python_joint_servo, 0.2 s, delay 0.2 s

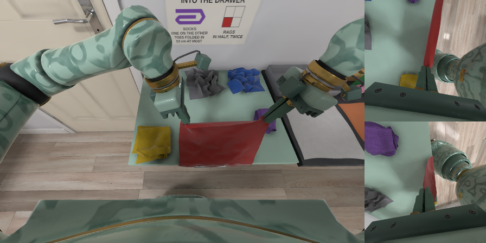R joints 119 72 -109 128 -94 89 -65, 367 -240 946, -16 33 -93, -99 -3 15, 2. L joints 84 23 -71 119 -124 106 -30, 365 -9 946, -15 -35 -93, -99 3 15, 1. Torso joints 255. Base. Head 0 60. Camera 168 0 1272, 50 0 -87, 0 -100 0
right.servo_j([2.085, 1.250, -1.902, 2.236, -1.632, 1.552, -1.126])
right.gripper.move(0.002)
left.servo_j([1.470, 0.404, -1.239, 2.081, -2.156, 1.842, -0.524])
left.gripper.move(0.001)
torso.move(0.255)
base.move(0.000, 0.000, 0.000)
head.move(-0.001, 1.052)

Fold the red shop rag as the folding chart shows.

right.servo_j([2.086, 1.159, -1.928, 2.094, -1.654, 1.431, -1.144])
right.gripper.move(0.001)
left.servo_j([1.508, 0.404, -1.265, 1.953, -2.233, 1.798, -0.633])
left.gripper.move(0.000)
torso.move(0.254)
head.move(-0.001, 1.053)
